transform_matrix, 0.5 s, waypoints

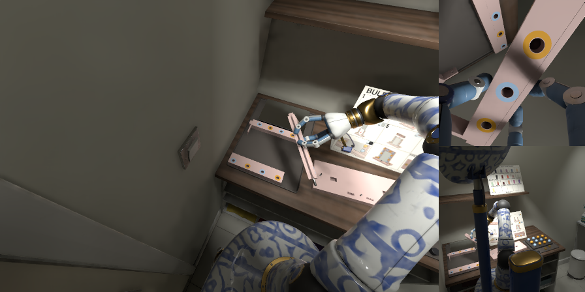R 494 105 224, -35 72 -60, -52 39 76, 40, tips 0 -34 147, 19 16 144, -19 17 144. Base. Head 26 55. Camera 5 183 757, 51 25 -82, 44 -90 0
matrix: -0.780 -0.519 -0.351 0.494 -0.580 0.389 0.715 0.105 -0.235 0.761 -0.605 0.224; gripper: 0.040; thumb: 0.000 -0.034 0.147; index: 0.019 0.016 0.144; middle: -0.019 0.017 0.144
base: 0.000 0.000 0.000
head: 0.456 0.964

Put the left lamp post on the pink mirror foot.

matrix: -0.961 -0.139 -0.238 0.490 -0.268 0.271 0.924 0.079 -0.064 0.952 -0.298 0.223; gripper: 0.026; thumb: 0.000 -0.017 0.142; index: 0.012 0.007 0.140; middle: -0.011 0.007 0.140
